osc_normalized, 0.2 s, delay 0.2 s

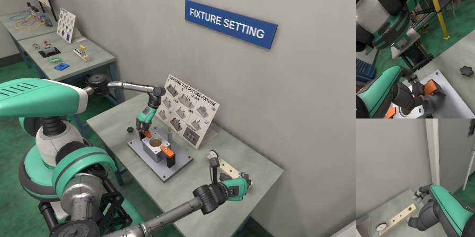R 436 -527 288, 59 49 -64, 64 -77 1, 44, tips 15 17 124, 24 76 125, 7 77 125, -10 40 66, -21 39 59. L 414 8 158, 0 -1 -100, 100 0 0, 33, tips 17 -22 125, 24 -71 126, 6 -70 126, -10 -43 56, -22 -42 51. Base. Camera 8 -691 963, 50 53 -68, 73 -68 0

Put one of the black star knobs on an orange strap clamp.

[0.000, 0.000, 0.000, 0.000, 0.000, 0.000, 0.07, 0.000, 0.000, 0.000, 0.000, 0.000, 0.000, 0.000, 0.000, 0.000, 0.000, 0.000, 0.000, 0.000, 0.000, 0.000, 0.000, 0.000, 0.000, 0.000, 0.000, 0.000, 0.05, -0.003, 0.030, 0.000, 0.000, -0.039, 0.000, 0.000, -0.045, 0.000, 0.001, 0.008, 0.015, 0.000, 0.000, 0.000, 0.000, 0.000, 0.000]
